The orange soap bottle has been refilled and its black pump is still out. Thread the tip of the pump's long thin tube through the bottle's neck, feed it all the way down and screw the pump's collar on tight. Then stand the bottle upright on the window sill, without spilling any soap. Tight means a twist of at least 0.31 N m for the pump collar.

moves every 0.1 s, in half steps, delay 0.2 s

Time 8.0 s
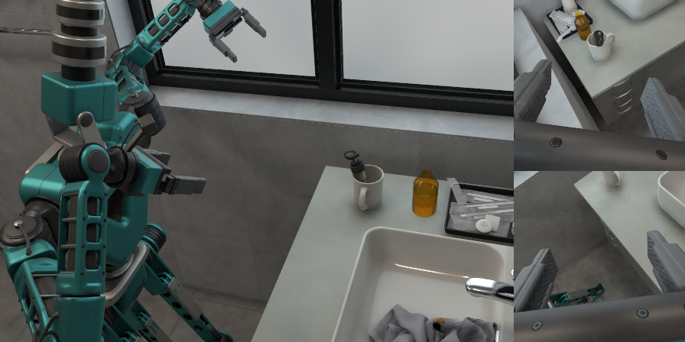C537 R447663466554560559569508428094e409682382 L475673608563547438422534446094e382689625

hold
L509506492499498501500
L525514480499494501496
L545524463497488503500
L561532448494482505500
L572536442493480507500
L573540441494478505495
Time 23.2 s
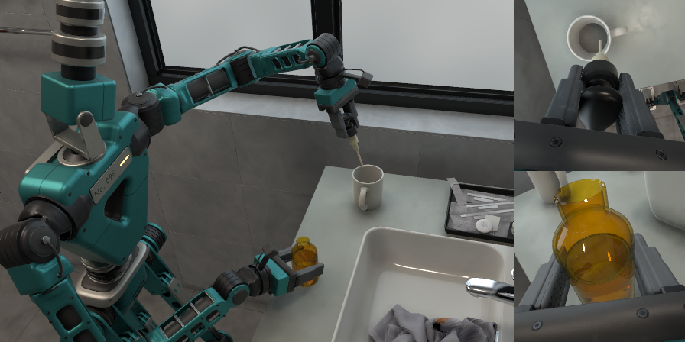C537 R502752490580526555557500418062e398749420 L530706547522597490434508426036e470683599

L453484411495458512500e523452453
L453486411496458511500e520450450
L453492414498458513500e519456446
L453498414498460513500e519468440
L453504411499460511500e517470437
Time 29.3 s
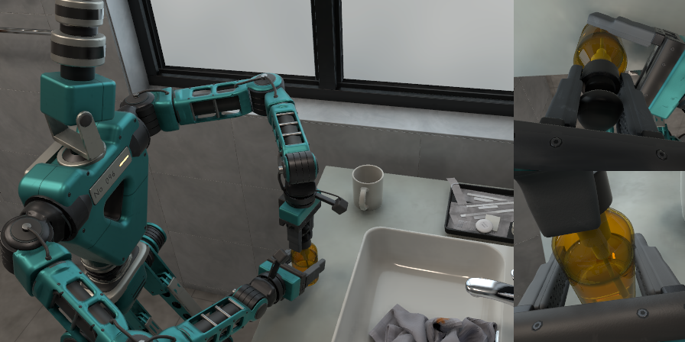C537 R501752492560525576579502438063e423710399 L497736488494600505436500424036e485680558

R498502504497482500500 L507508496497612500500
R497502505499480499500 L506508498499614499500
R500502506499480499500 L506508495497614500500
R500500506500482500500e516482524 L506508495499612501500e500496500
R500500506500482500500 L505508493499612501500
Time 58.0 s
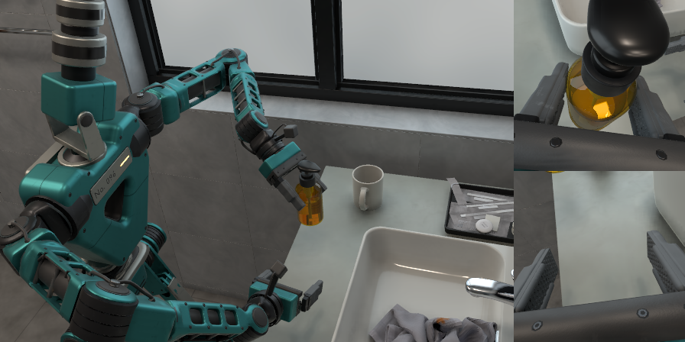C537 R493741466543540581588500453093e422670393 L507719507559557443431500428062e461686610

L536492604500460500500
L535498608500460500500
L535498608500460500500
L533500607501460499500
L533500607501460499500
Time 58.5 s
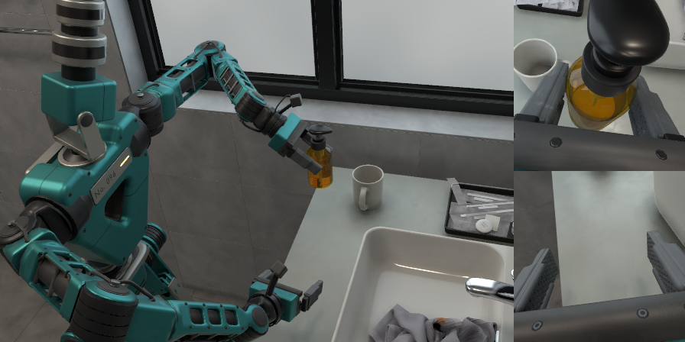C537 R493741466543540581588500453093e422670393 L516715536575558468461500408062e446684620

L532498608500460500500
L530498610500458500500
L530500610500458500500
L530500607500460500500
L529498608500460500500
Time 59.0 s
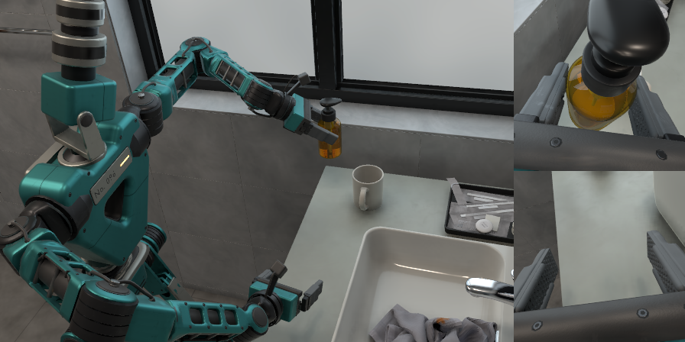C537 R493741466543540581588500453093e422670393 L525715566582557499499500400062e436683625

L529498608501460499500e496504504
L527498609501460499500e501506501
L526498608500460500500
L528498607500460500500
L526500605500460500500
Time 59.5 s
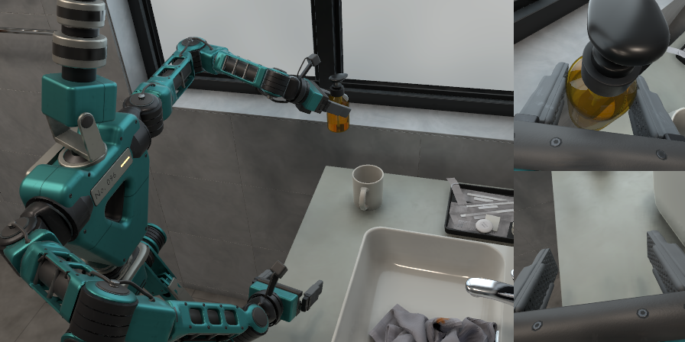C537 R493741466543540581588500453093e422670393 L533715596576557530536500407062e433683626

L522500598500462500500
L516508569501474499500
L509518537501486499500
L503524513
L501526501
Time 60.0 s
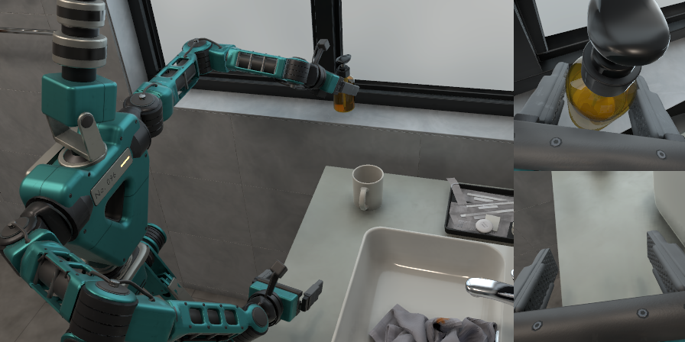C537 R493741466543540581588500453093e422670393 L538717620563557552563500423062e437684624

L499522499
L499516499
L499508499
hold
hold
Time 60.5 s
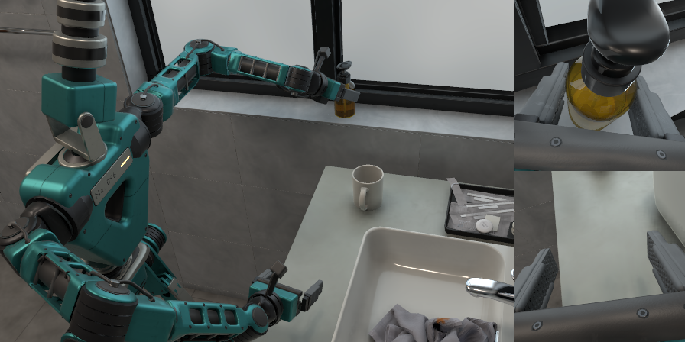C537 R493741466543540581588500453093e422670393 L539722621563557553564500423062e438684624

L500504500499500501521
hold
hold
hold
hold
